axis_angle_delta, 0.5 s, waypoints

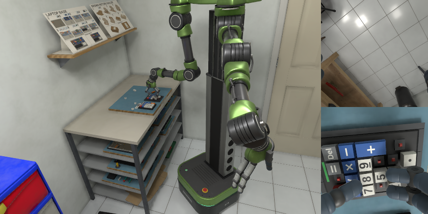R 223 -498 53, -5 7 -100, -65 76 9, 26, tips 0 -23 129, 12 21 131, -12 21 131. L 468 760 334, 0 0 -100, -100 0 0, 126, tips 0 75 145, 12 -74 147, -12 -74 147. Base. Camera 931 1069 906, -38 -78 -49, -87 48 -10

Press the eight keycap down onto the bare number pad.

right position: -0.6 0.8 -1.8; rotation: 0.75 0.66 -0.02 3.1; gripper: 2.6; thumb: 0.0 0.0 0.0; index: 0.0 0.0 0.0; middle: 0.0 0.0 0.0
left position: 0.0 0.0 0.0; rotation: -0.98 0.19 -0.03 0.1
base: 0.0 0.0 0.0
